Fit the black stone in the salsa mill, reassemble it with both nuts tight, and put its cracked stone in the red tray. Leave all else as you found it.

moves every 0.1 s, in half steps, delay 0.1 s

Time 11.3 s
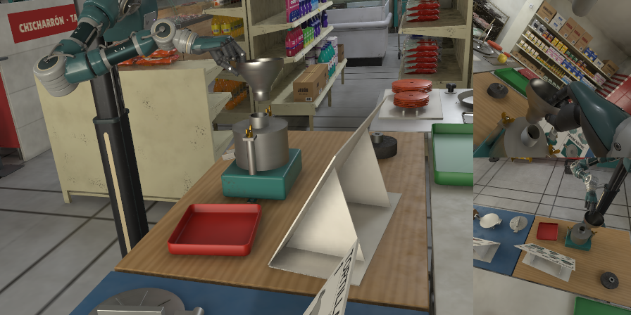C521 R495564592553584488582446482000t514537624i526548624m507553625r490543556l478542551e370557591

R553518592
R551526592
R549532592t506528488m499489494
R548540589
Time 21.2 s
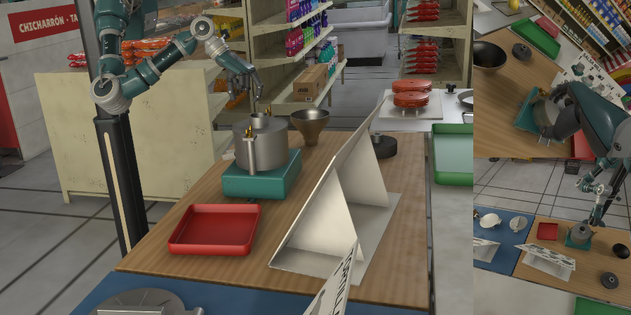C521 R495588603500600500591500459057t516510625i523582625m506583625r490540566l479539560e400576600

hold
Ri500501500
Rt515507501i501511499m500504501r500500501
Rt542530493i502529495m500517502r500501517l500499504
Rt553554477i503549481m499541497r497527548l496507529
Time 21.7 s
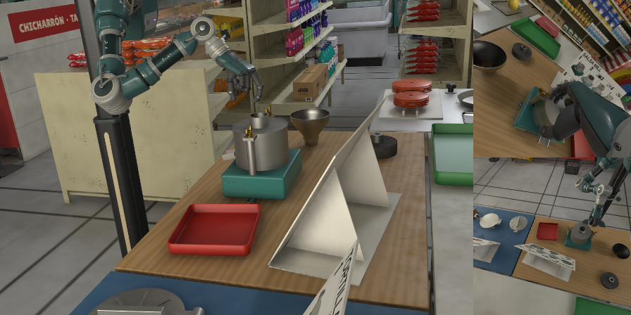C521 R496588603500600500591500458058t519512625i524586625m506584626r490540566l479539560e400576600

Rt536569460i502545475m498555484r491579545l488542544
Rt499566455i501524483m498545480r493597514l478575524
Ri500509492m499523485r496574483l484569499
Rt488516490i500506494m500510491r501523488l494535488
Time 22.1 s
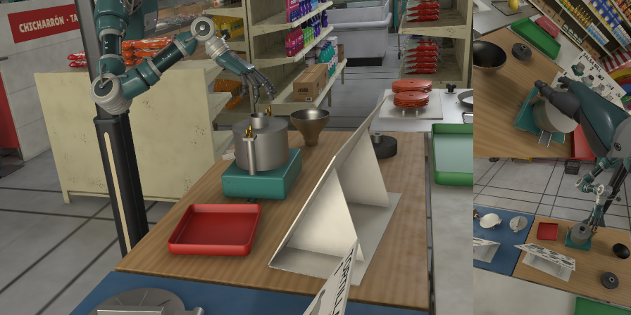C521 R496588603500600500591500458040t573584587i527637603m505641614r482612619l464578606e400576600

Rt495502500i501501500m500497502r501503497l499511492
Rt496492511i502492507m500452520r501478513l501496503
Rt488486515i502478518m500403500r504426509l508458512
Rt479481515i501474518m501405458r507404471l517425491
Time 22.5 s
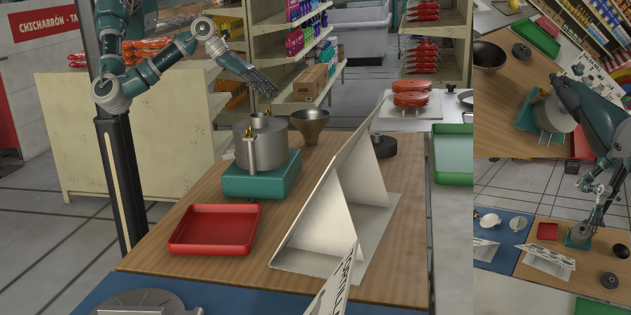C521 R496588603500600500591500458022t558599580i528639602m505635617r483632608l459615593e400576600

Rt479485508i501481512m502445442r506431444l517434460
Rt486492502i500488506r503475451l515470453
Rt496497500l505497473
Rt499498501m500500493r500500494l500500494
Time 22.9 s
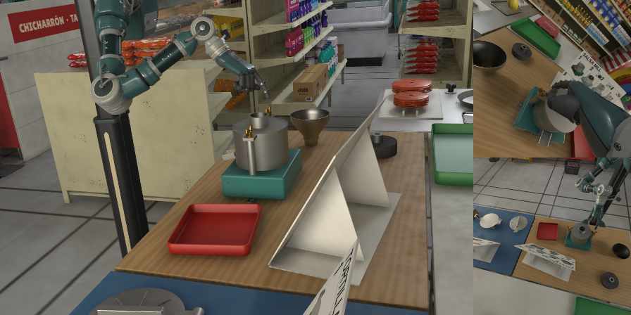C521 R496588603500600500591500458000t534580594i529613621m506539571r490537567l478537564e400576600

R501500504t500498501m500501495r500501495l500500496
R512512510l500500497
R524524516t500499500l500500498
R524530514
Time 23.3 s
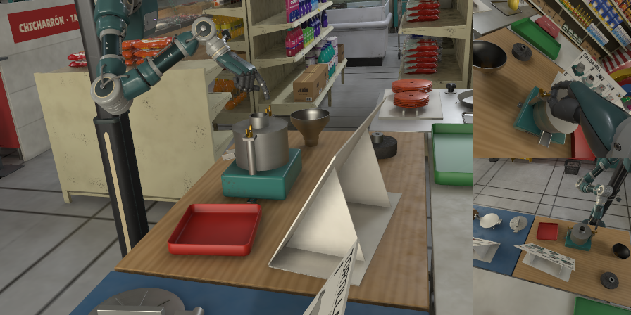C521 R497589604500600500591500458000t533578595i529610622m506540564r490537559l478537555e401576600

R516534511
R505534507
R497532506
R494518509
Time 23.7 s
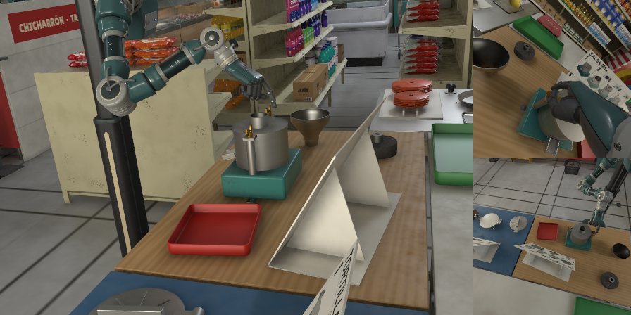C521 R501596606500600500591500459000t533578595i529610622m506540564r490537559l478537555e402578603

R489506516
R480498521
R470498521
R461500512
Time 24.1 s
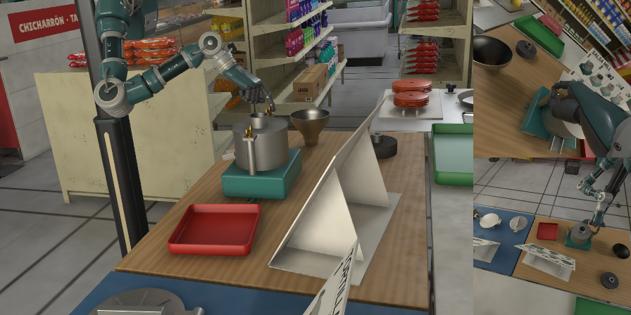C521 R499599608500600500591500458000t533578595i529613620m506540564r490537559l478537555e400580605

R460500495
R467500480i499496501
R479498470i499496501
R496498465i499497501
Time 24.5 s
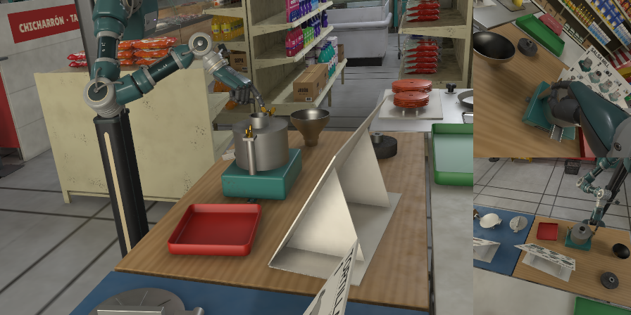C521 R491599607500600500591500459000t533578595i530611621m506540564r490537559l478537555e392579604

R508500465i498498501
R521500471
R531498483i498501500
R536498500i498503499
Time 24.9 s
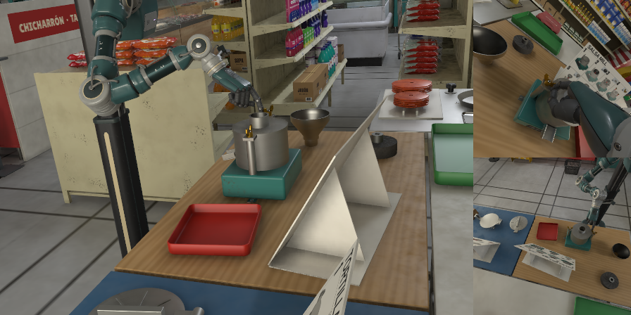C521 R493599600500600500591500459000t533578595i529606623m506540564r490537559l478537555e392577602

R536498512
R528498525i500505498
R516498535i502505498
R501498541i502505498
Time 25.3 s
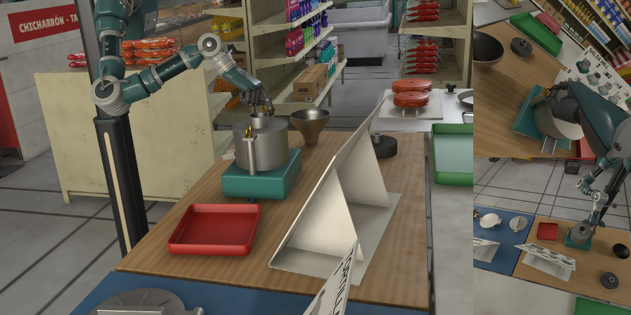C521 R500599601500600500591500458000t533578595i526606622m506540564r490537559l478537555e400578602

R489498543i503504499
R474498536
R463500524i503499501
R458500507i503497501
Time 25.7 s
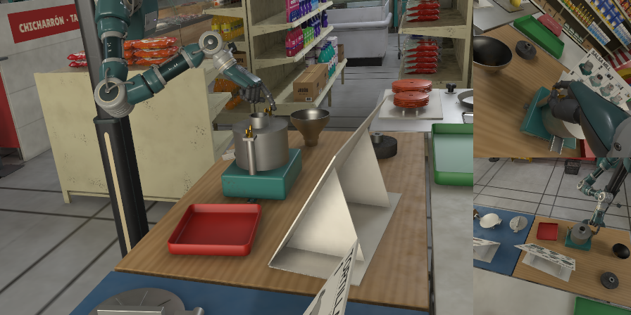C521 R499598608500600500591500458000t533578595i528615619m506540564r490537559l478537555e400580605

R461500491i501494502
R472500477i500494502
R483498467i498495502
R496498465i498496502
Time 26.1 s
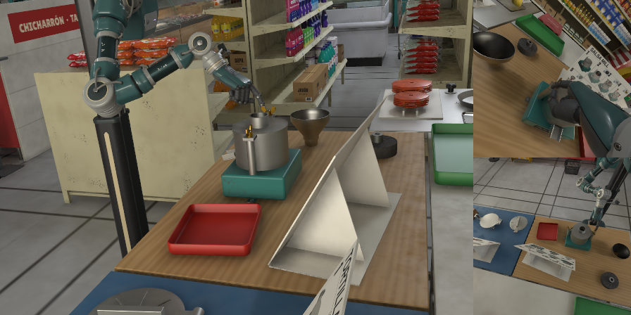C521 R491599607500600500591500459000t533578595i532612620m506540564r490537559l478537555e392578604

R510500467i497497502
R525500474
R533498485i497501500
R536496502i498500500
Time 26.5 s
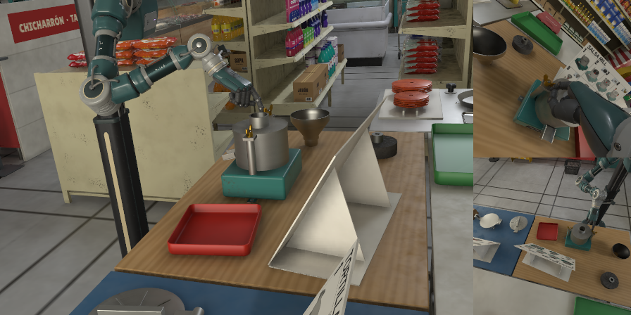C521 R493599600500600500591500459000t533578595i529605623m506540564r490537559l478537555e393576601

R534498516i498501499
R526498529i499503499
R516498537i501505498
R501498543i502506498
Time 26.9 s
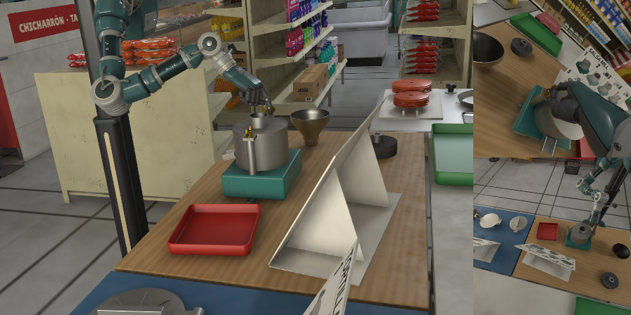C521 R500598601500600500591500458000t533578595i525603624m506540564r490537559l478537555e400578602

R484498544i503505498
R470500535i503504498
R462500522i503501499
R459500503i503499500
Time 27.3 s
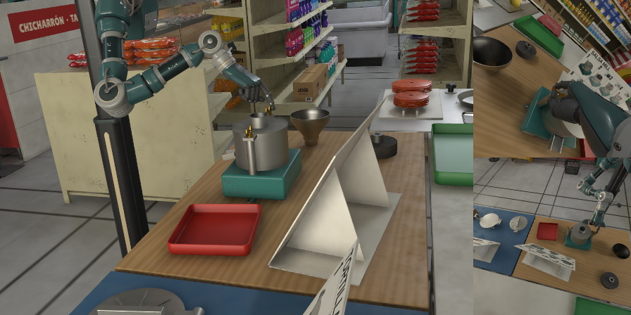C521 R498598609500600500591500458000t533578595i527615619m506540564r490537559l478537555e398579604

R462500487i503496502
R472500475i501495502
R485498467i499495502
R502498464
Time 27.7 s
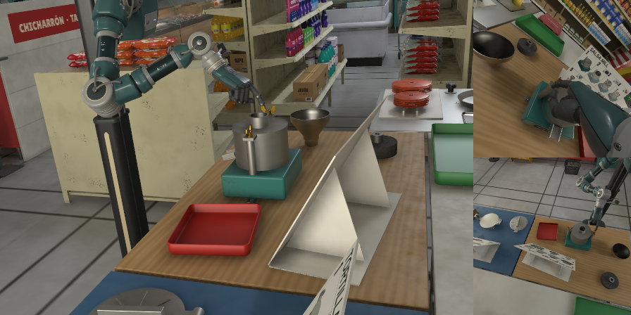C521 R491598606500600500591500459000t533578595i532612620m506540564r490537559l478537555e391577602

R514500468i498498501
R526500476i498498501
R535498488i497499501
R536498504i497501500
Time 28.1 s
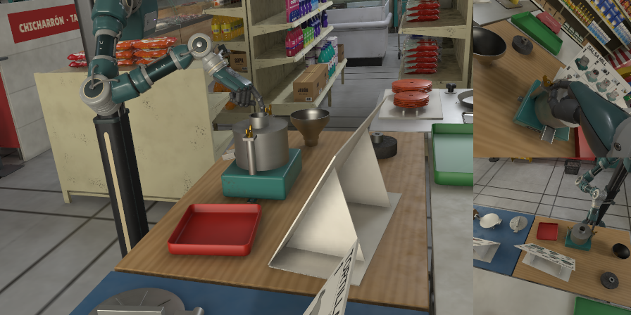C521 R493598600500600500591500459000t533578595i531607622m506540564r490537559l478537555e393576601

R533498520i498505499
R523498532i499505499
R512498539i501505498
R497498542
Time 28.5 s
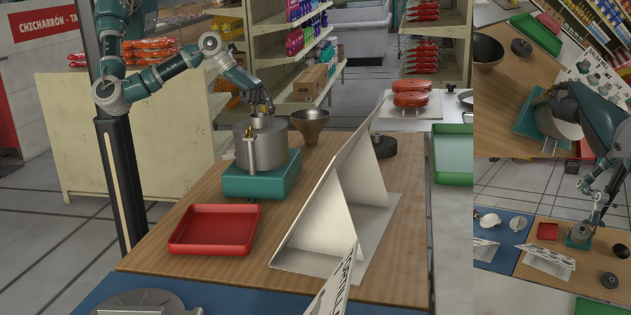C521 R500598602500600500591500458000t533578595i526607623m506540564r490537559l478537555e400577602

R483498540i502504498
R468500531i503501500
R460500520
R459500501i503497501e460488487
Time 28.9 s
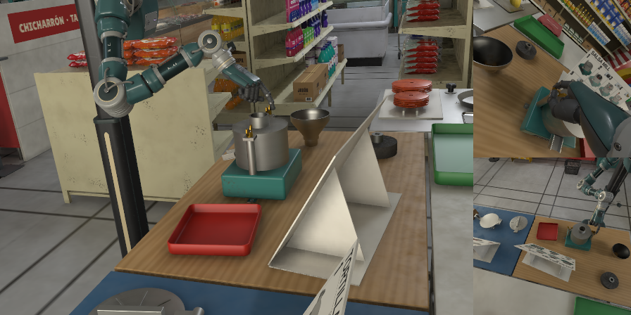C521 R498598609500600500591500458000t533578595i527615619m506540564r490537559l478537555e399579604

R464500486i502496502
R474500471i500495502
R488498465i499494502
R504498464
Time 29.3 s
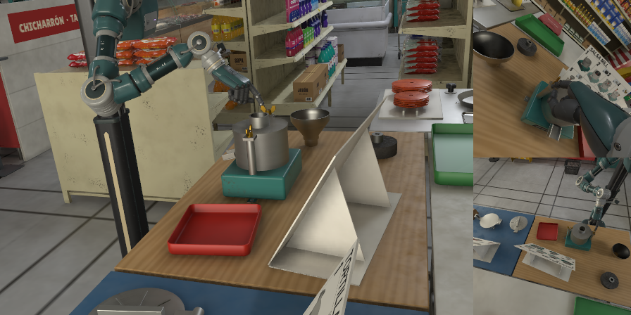C521 R491598606500600500591500459000t533578595i532613620m506540564r490537559l478537555e391577602

R518500469i497497501
R528498480
R534498494i497500500
R535498508i498502499
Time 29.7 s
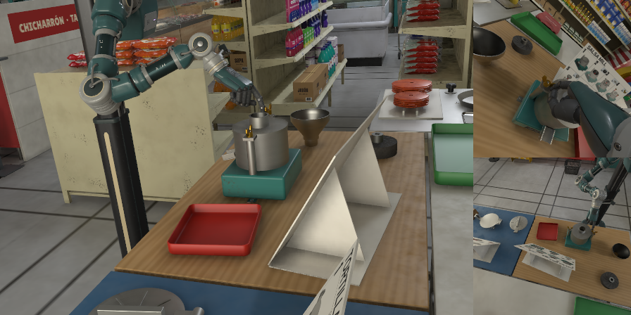C521 R494598599500600500591500459000t533578595i530605623m506540564r490537559l478537555e393575600

R533498522i498504499
R523498534
R509498540i501505499
R493498541i502506498
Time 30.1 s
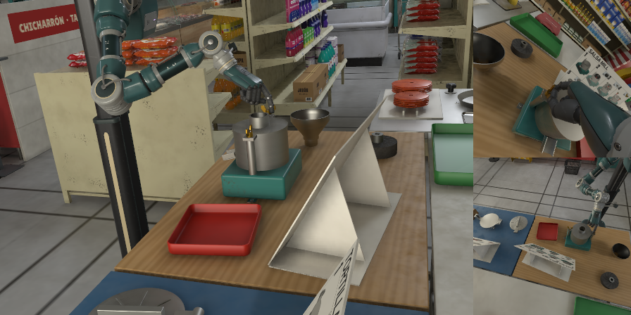C521 R500598602500600500591500458000t533578595i525606623m506540564r490537559l478537555e401577601

R479500539i503505498
R465502528
R459500515i503498501
R460498495i502496502
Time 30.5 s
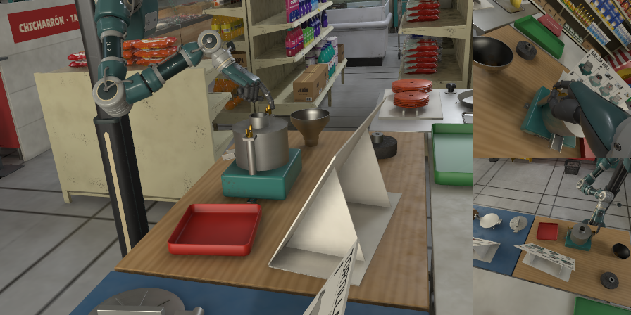C521 R498598609500600500591500458000t533578595i527614619m506540564r490537559l478537555e399578603

R469498482
R482500477
R492500476
R499498482
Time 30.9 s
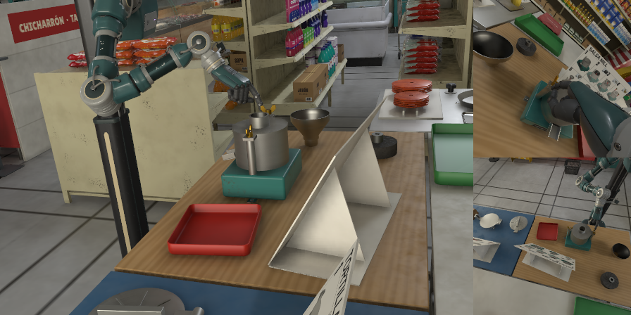C521 R491598605500600500591500459000t533578595i529611621m506540564r490537559l478537555e391576601

R500498488
R501498494
hold
hold
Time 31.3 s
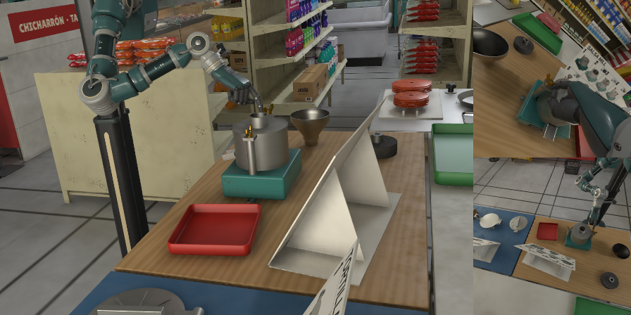C521 R491598602500600500591500458000t533578595i529610621m506540564r490537559l478537555e391575600

hold
R496500511
R495498519
R498494524
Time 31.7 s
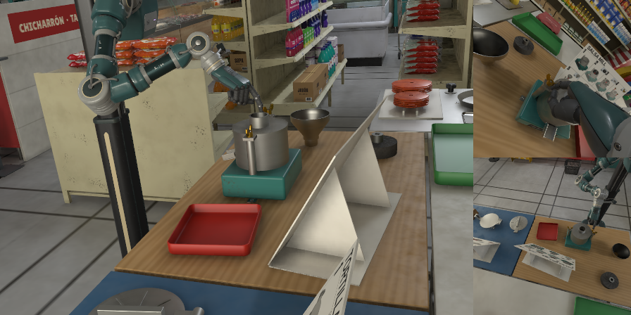C521 R491598603500600500591500459000t533578595i529610621m506540564r490537559l478537555e391576601

R501490520
R502478513
R501464506
R498456502
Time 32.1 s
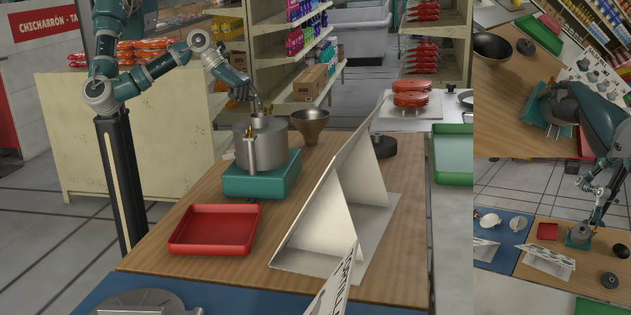C521 R491595607500600500591500459000t533578595i529610621m506540564r490537559l478537555e393576601

R495456495
R492464474500504500500
R488476451500510500500
R482490428500518500500
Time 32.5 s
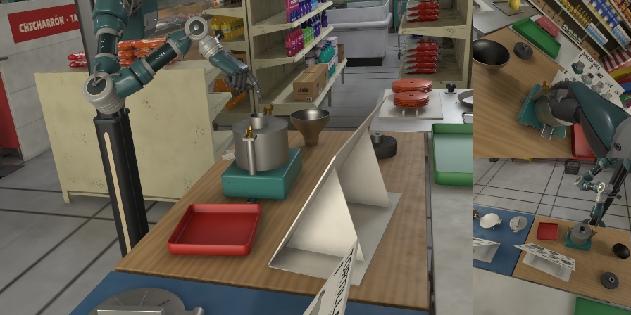C521 R491587604500600500590500457000t533578595i529610621m506540564r490537559l478537555e395574598

R477498411500522500500
R476502403500526500500
R476506405498526500500
R477510409498524500500
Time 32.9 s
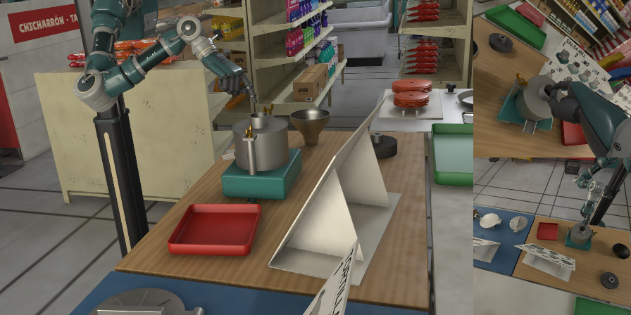C521 R486586585500600501583500444000t533578595i529610621m506540564r490537559l478537555e390571596

R478510415498520500500
R481508434498514500500
R487506455498508500500
R494502479
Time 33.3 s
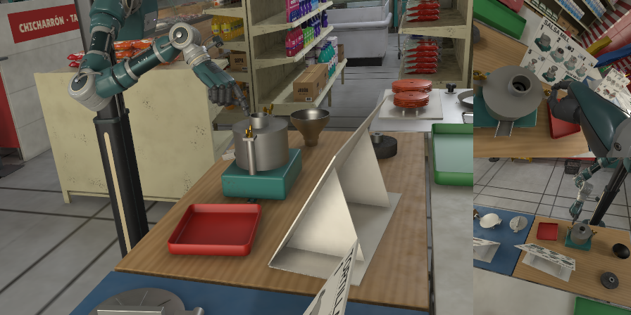C521 R482588567500600500573500432000t533578595i529610621m506540564r490537559l478537555e387570596

R497500495500502500500
hold
hold
R514508511
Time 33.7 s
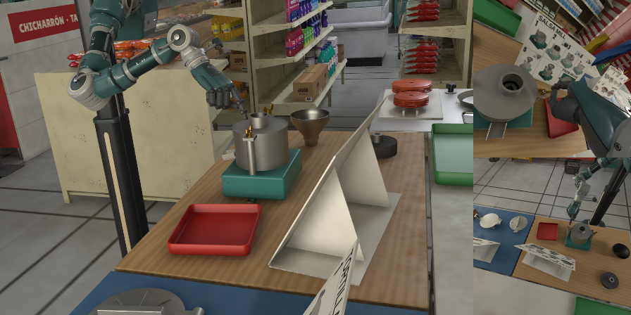C521 R481588564500600500572500431000t533578595i529610621m506540564r490537559l478537555e387570596

R530518517
R532524516
R522528514
R509532510
